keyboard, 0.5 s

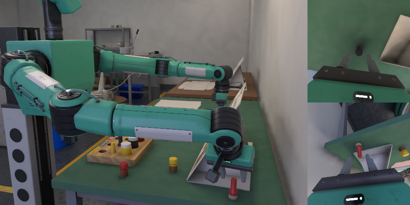R 210 366 717, 26 82 51, -89 0 45, 44. L 316 372 1327, 0 100 0, -29 0 -96, 51. Base. Camera 1250, 0 22 98, 100 2 0

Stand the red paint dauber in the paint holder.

R> d1 f5 w4 L> z10
